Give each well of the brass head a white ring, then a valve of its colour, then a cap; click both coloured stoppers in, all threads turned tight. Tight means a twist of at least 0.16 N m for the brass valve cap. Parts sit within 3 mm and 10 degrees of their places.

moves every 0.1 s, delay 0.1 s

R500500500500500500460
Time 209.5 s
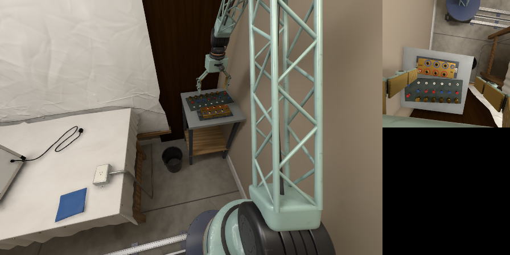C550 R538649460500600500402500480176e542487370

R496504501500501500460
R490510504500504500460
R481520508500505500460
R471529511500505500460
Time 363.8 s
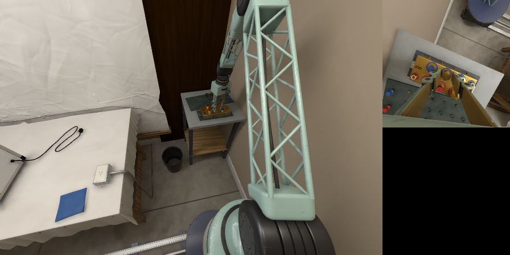C550 R553693463500600500419500442038e551514391

R500500500500460500500
R500500500500460500500
R500500500500460500500
R500500500500460500500
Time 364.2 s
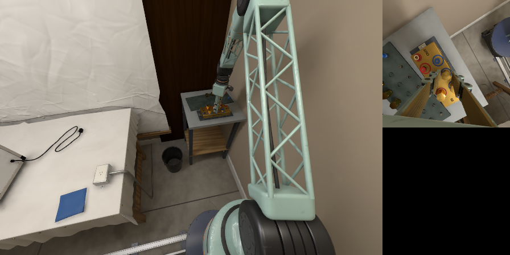C550 R553693463500600500467500406038e551514392

R500500500500460500500
R500500500500460500500
R500500500500460500500
R500500500500460500500
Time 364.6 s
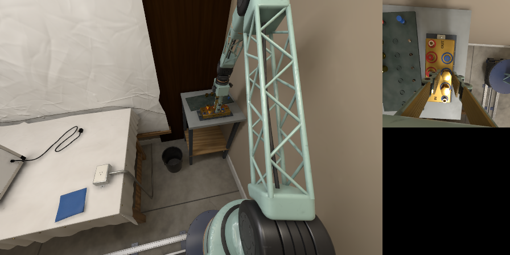C550 R553693463500600500527500404038e551514392

R500500500500464500484
R500500500500478500500
R500500500500497500500
R500500500500519500500
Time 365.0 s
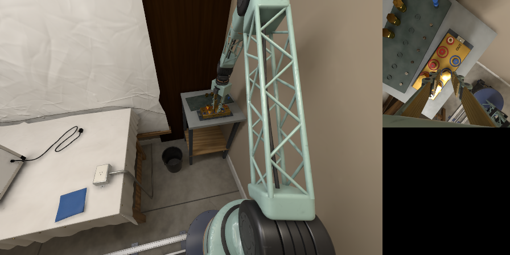C550 R553693463500600500564500423029e551514392

R500500500500534500500
R500500500500540500500
R500500500500542500500
R500500500500542500490
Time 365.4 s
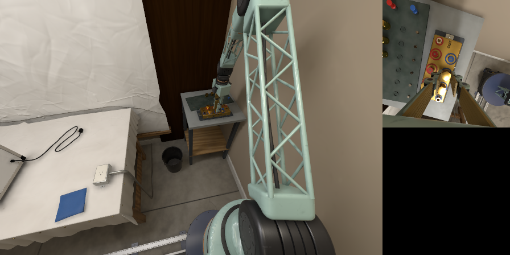C550 R553693463500600500519500402028e551514392

R500500500500541500500
R500500500500540500500
R500500500500540500500
R500500500500541500500
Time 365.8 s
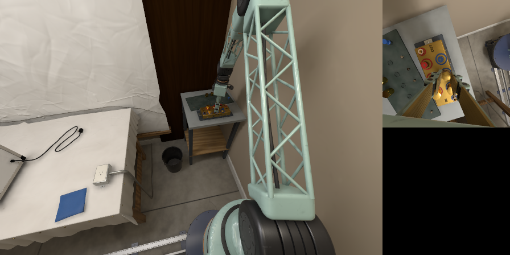C550 R553693463500600500459500409028e551514392

R500500500500541500500
R500500500500541500500
R500500500500541500500
R500500499500541500500
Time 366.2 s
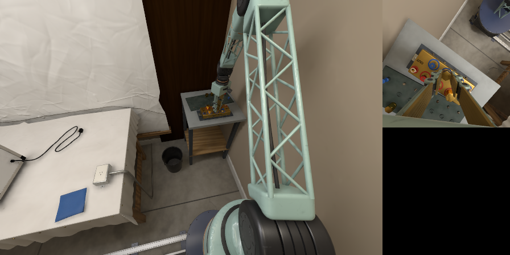C550 R553693463500600500413500450028e551514392

R500500499500540500500
R500500499500540500500
R500500499500541500500
R500500499500541500500
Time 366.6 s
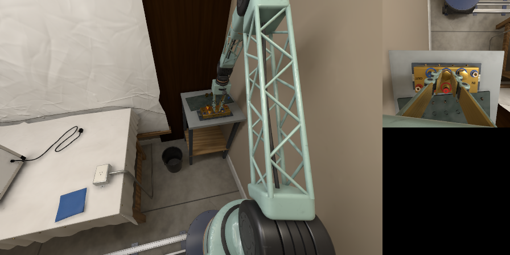C550 R553693463500600500400500509028e551514392

R500500499500541500500
R499500499500540500500
R499500499500540500500
R499500499500541500500
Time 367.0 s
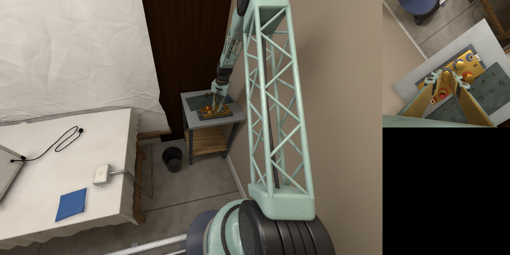C550 R553693463500600500424500565028e551514392

R500500500500541500500
R499500500500540500500
R499500500500540500500
R499500500500541500500
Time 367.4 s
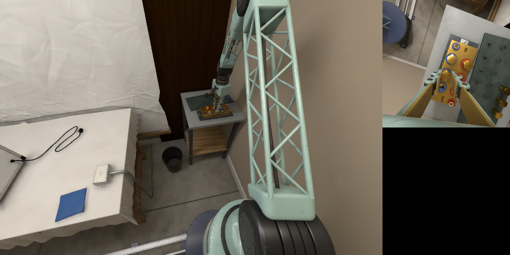C550 R553693463500600500476500597028e551514392

R499500500500541500500
R499500500500541500500
R499500500500541500500
R499500500500540500500
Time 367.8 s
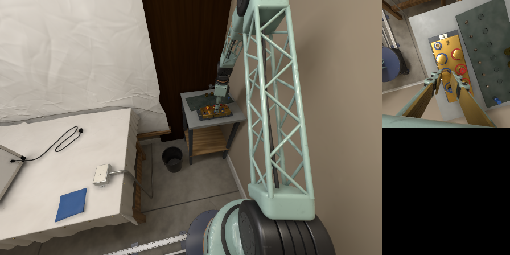C550 R553693463500600500537500593028e551514392

R499500500500540500500
R499500500501540500500
R499500500501541500500
R499500500500541500500
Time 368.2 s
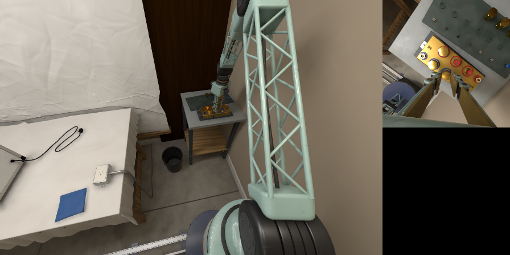C550 R553693463500600500584500555028e551514392

R499500500500533500500
R499500500501517500500
hold
hold
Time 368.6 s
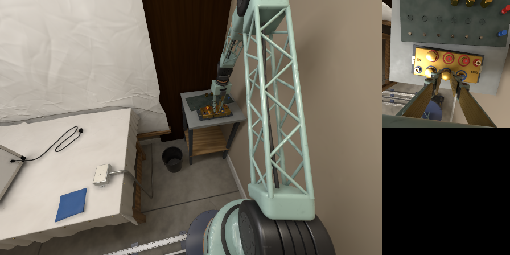C550 R553693463500600500598500519028e551514392

R499500500500498500510
R500500500500493500500
R500500500501480500500
R499500500500466500500
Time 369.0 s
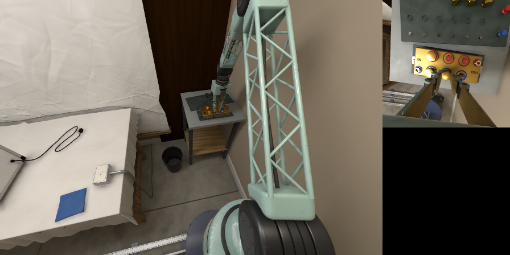C550 R553693463500600500597500526033e551514392

R500500501500460500500
R500500501500459500500
R500500500500460500500
R500500500500460500500
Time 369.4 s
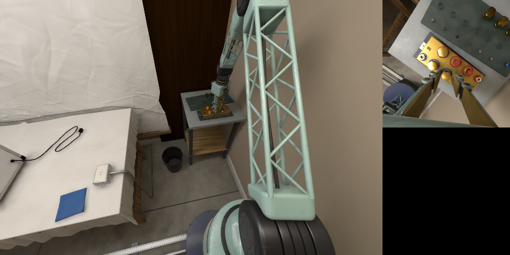C550 R553693463500600500565500576038e551514392

R500500500500460500500
R500500500500460500500
R500500500500460500500
R500500500500459500500
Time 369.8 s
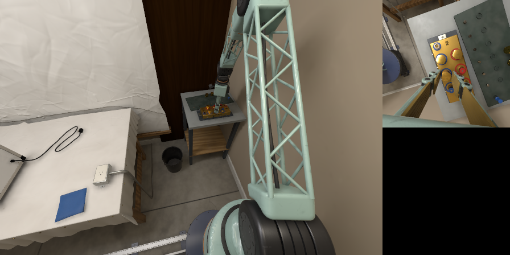C550 R553693463500600500510500599038e551514392

R500500500500460500500
R500500500500460500500
R500500500500460500500
R500500500500460500500
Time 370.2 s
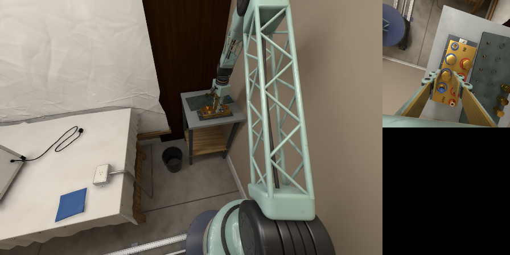C550 R553693463500600500451500587038e551514392

R500500500500460500500
R500500500500460500500
R500500500500460500500
R500500500500460499500
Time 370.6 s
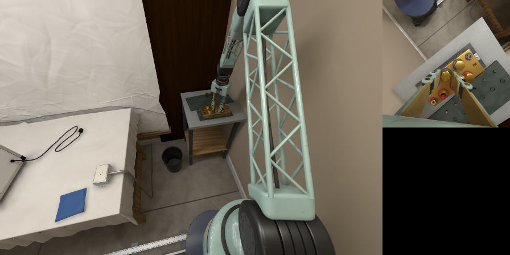C550 R553693463500600500410500543038e551514392

R500500500500460499500
R500500500500460500500
R500500500500459500500
R500500500500459500500
